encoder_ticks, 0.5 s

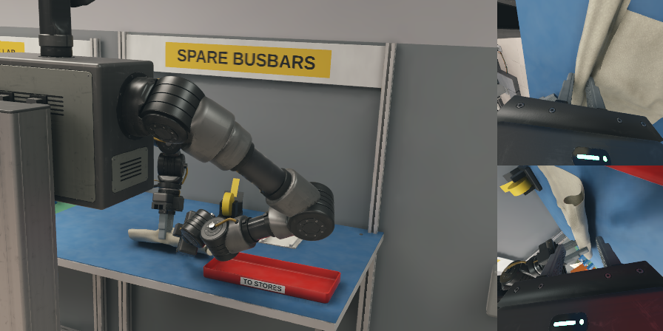R joints 46 40 -112 119 37 -37 -28, 440 -72 949, 66 60 -45, -55 -3 -84, 58. L joints 82 -2 -114 66 -66 22 74, 476 13 928, -33 -10 -94, 94 4 -34, 23. Torso joints 881. Base. Camera -820 -798 1514, 89 38 -23, 40 -92 4
2566,2499,779,3405,2474,1623,1734,58,2976,2026,753,2803,1296,2293,2887,23,881,0,0,2048

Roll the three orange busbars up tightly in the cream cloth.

2565,2425,802,3337,2446,1602,1765,58,2962,1920,628,2549,1232,2585,2730,0,881,0,0,2048
